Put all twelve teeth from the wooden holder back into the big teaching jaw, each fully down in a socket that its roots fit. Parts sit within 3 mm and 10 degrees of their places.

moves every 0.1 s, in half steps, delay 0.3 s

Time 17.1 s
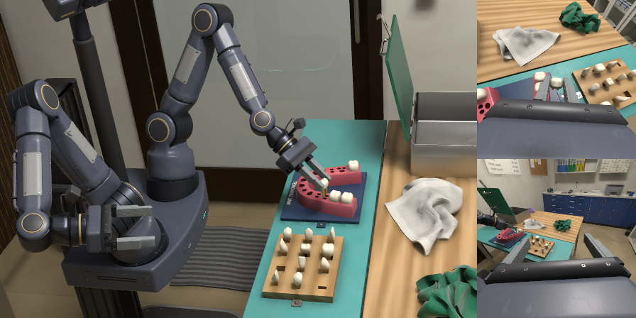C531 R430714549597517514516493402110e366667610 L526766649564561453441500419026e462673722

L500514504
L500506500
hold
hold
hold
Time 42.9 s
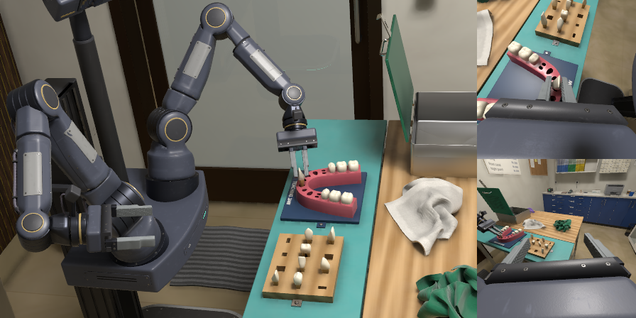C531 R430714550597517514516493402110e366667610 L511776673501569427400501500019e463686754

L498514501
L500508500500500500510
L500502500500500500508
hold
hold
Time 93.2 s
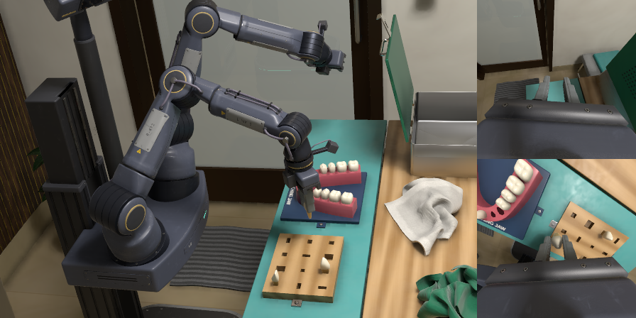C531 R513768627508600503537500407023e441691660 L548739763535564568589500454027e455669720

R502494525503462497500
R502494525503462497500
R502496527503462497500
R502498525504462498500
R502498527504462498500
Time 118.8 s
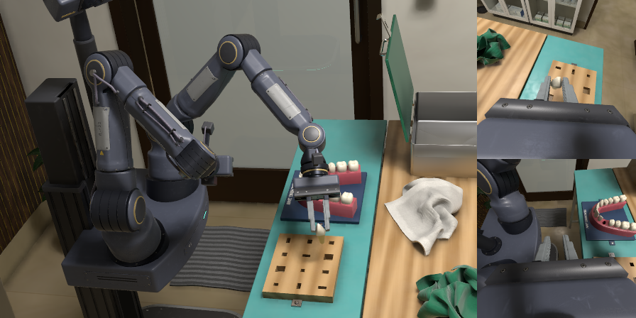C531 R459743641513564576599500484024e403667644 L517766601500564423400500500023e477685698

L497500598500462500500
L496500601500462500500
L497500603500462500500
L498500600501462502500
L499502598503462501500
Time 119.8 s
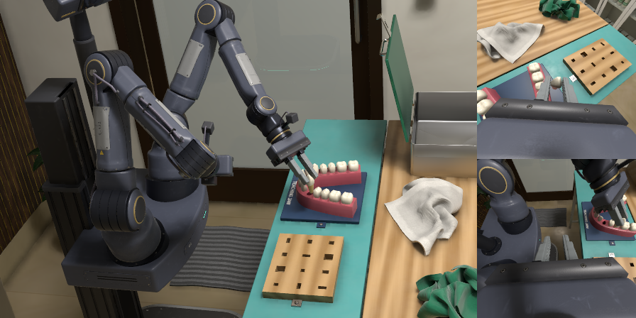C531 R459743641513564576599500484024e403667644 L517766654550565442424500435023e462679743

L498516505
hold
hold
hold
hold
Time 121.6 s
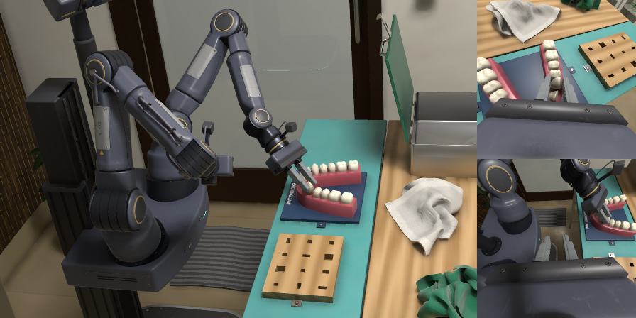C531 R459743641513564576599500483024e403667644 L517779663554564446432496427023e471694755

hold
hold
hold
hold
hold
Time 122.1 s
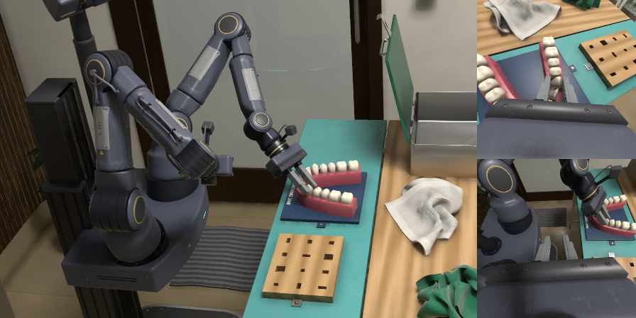C531 R459743641513564576599500483024e403667644 L517781663554564445432496427023e473697756

hold
hold
hold
hold
hold
hold
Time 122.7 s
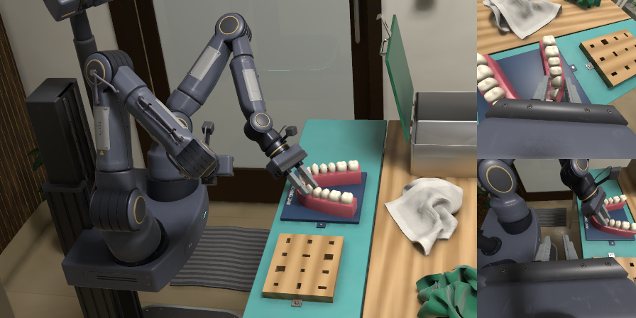C531 R459743641513564576599500483024e403667644 L517782663554564446432496427031e473697756

L497482499
L498466501
L500448504502492499500
L502438514502484499500
L504440537500474500500
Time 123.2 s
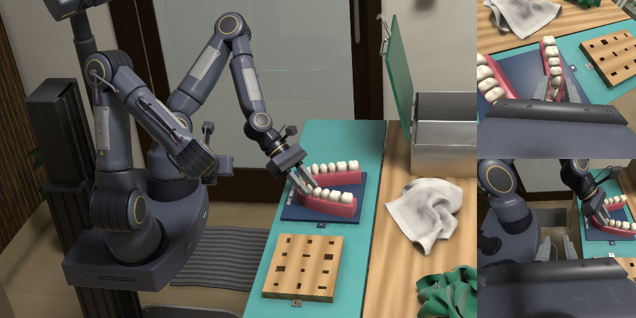C531 R459743641513564576599500483024e403667644 L517780663554564446432496427031e472695756

L508450562500466500540
L510462578502462499540
L512472582502462499540
L513480583502462499540
L511482584502460499537
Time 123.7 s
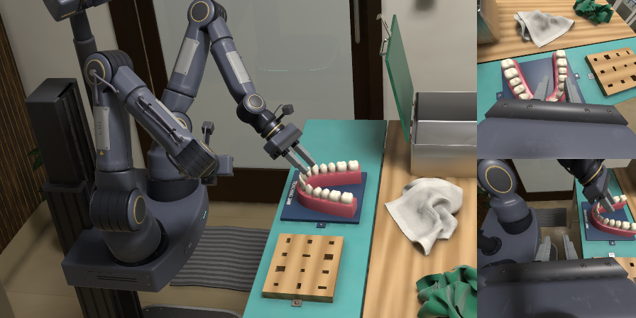C531 R459743641513564576599500484024e403667644 L518766671563564457446496416031e454678750

L512484586502460499500
L512486586504460498500
L512490586504460498500
L511490584502462499500
L510492576502466499500
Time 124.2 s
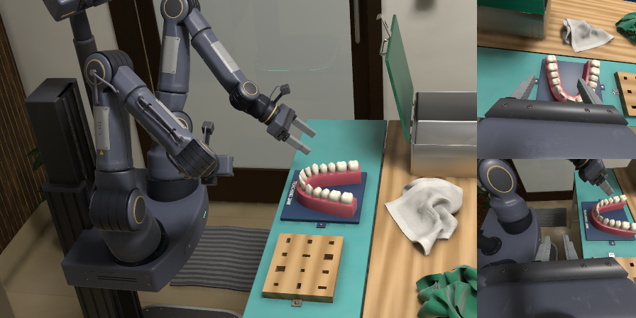C531 R459743641513564576599500484024e403667644 L522761694575564483480498402087e438670746

L508494562502472499500
L506496545502480499500
L504496531500486500500
L500496515500492500500
hold
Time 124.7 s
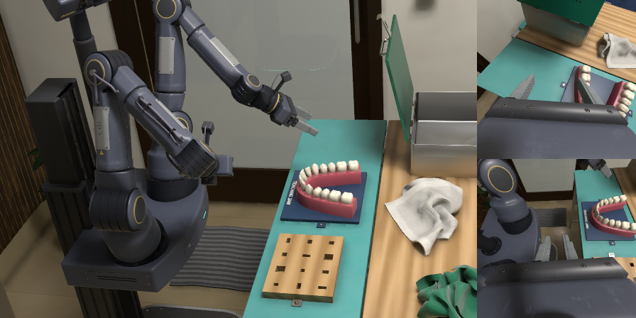C531 R459743641513564576599500483024e403667644 L525759715576564509512499401087e433668744

hold
hold
hold
hold
L499500498
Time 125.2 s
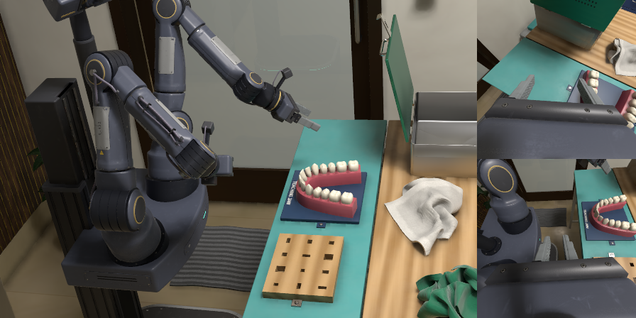C531 R459743641513564576599500483024e403667644 L525758719575564514519500402087e433668744

hold
hold
hold
hold
hold
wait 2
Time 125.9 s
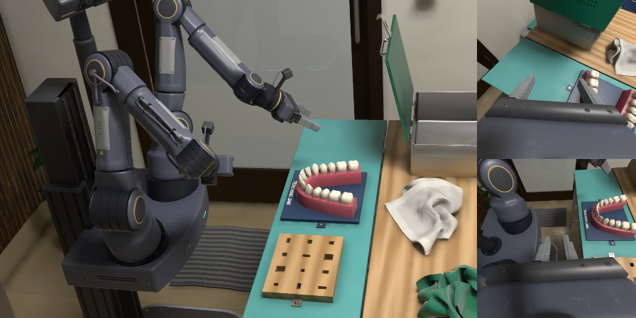C531 R459743641513564576599500483024e403667644 L526758719575564514519500402087e433669744

hold
hold
hold
hold
hold
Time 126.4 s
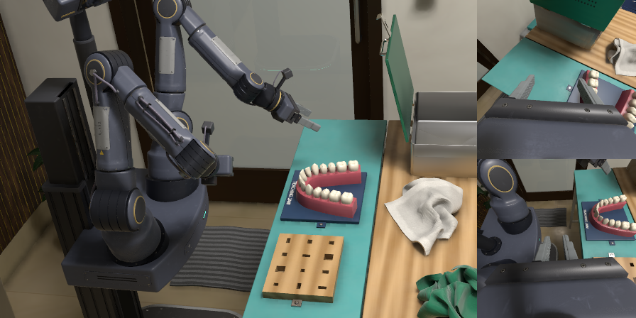C531 R459743641513564576599500483024e403667644 L526758719575564514519500402087e433669744

done
